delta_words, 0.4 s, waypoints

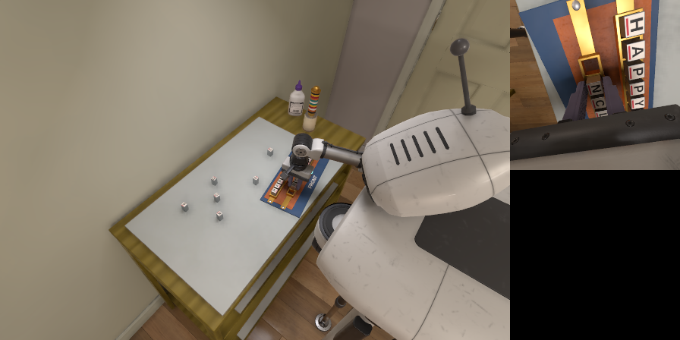R 168 917 703, 0 100 0, -88 0 48, 25. Base. Camera 967, 1 76 65, 100 -1 0

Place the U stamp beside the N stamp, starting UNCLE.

R up 5 tipaway 0 open 9 B500500500
